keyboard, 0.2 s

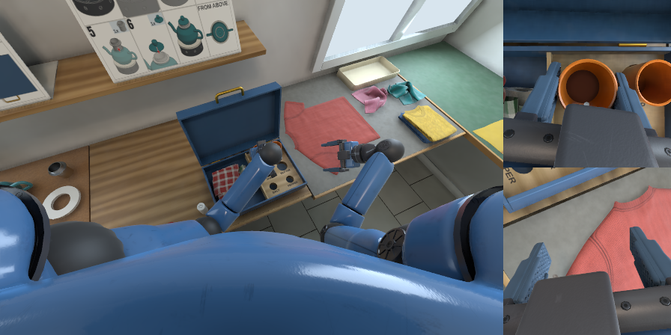R 312 654 381, -53 78 35, -8 -45 89, 93. L 31 688 431, -14 82 56, 97 0 24, 58. Base. Head 0 63. Camera 783, 0 89 45, 100 0 0

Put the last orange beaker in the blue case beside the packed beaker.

L> f1 x4
